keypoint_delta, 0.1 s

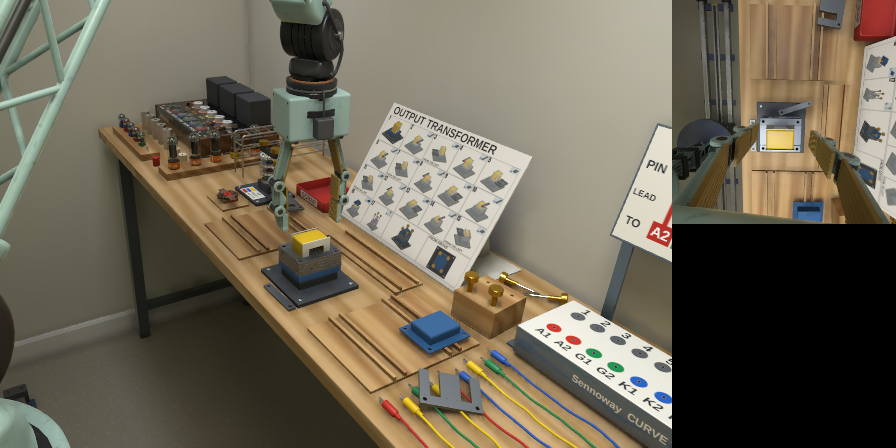R -28 500 1036, 1 100 -1, 89 -1 45, 98. Camera 639, 2 45 89, 100 -5 0

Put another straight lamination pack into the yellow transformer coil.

R509477524521499539475501462
